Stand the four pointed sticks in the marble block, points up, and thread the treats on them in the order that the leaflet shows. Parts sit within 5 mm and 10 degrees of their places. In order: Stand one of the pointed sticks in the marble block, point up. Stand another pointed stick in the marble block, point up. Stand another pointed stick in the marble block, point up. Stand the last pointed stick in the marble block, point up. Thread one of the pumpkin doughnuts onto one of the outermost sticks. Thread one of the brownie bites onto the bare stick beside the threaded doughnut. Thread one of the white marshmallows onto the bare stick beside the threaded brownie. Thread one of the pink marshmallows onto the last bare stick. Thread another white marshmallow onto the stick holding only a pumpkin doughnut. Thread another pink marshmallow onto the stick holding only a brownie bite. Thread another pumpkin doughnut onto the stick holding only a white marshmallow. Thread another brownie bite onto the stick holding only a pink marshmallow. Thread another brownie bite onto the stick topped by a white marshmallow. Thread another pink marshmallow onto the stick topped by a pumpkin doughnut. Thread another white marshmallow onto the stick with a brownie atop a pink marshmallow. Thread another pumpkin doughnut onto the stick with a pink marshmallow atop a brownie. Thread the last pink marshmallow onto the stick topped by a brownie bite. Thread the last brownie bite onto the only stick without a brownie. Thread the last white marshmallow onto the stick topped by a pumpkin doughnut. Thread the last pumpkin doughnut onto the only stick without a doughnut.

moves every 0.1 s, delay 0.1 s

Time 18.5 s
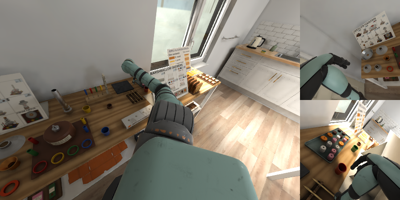C543 R484618428492599510579500562039t513503600i513573597m505537563e523584358 L399524225500600500596500471081t513510603i518411604m503410605e428499145 E427542

R501506499t501512493i501490496
R501506499t501511497i501491499
R501506499t501509499i502489500
R501507499t501510499i501495500
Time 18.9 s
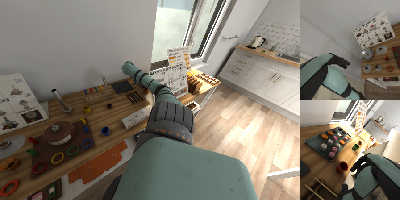C543 R484622428492599510579500562020t514516591i514561591m505537563e524585358 L399524225500600500596500471081t513510603i518411604m503410605e428499145 E427542

R501508499i501495500
R501509499i500497500
R501510499t499497500i500497499
R501510498t499494500i500499500
